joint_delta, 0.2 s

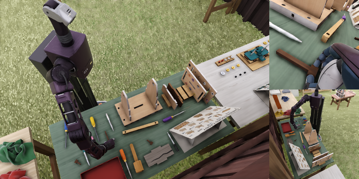R joints 46 41 -138 49 -143 -42 -130, 313 -268 1, -25 23 -94, 67 75 0, 10, tips 15 22 91, 14 54 92, 5 37 56, -8 33 50, -18 33 45. Torso joints 911. Base. Camera 578 -483 1300, -16 47 -87, 94 34 1

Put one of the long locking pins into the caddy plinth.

R514514498529497513494490t502521488i505479486m500500499r500500499l500500499 B500500500
